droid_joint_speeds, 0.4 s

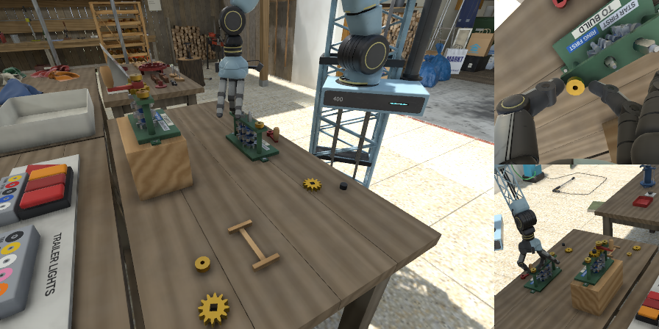R joints 49 17 -8 127 4 36 -73, 335 -411 134, 0 0 -100, 97 22 0, 37, tips 0 -32 176, 30 117 163, 0 29 178, -30 125 157. Torso joints 450. Base. Camera 1179 -36 436, -79 -31 -52, -36 93 -2

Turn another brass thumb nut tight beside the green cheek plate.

[0.03, 0.00, 0.03, 0.00, -0.02, 0.00, -0.19, 0.76, 0.000, 0.000, 0.000, 0.000, 0.006, -0.003, 0.000, 0.000, 0.000, 0.000, 0.000, 0.000, 0.000, 0.000, 0.000, 0.000]
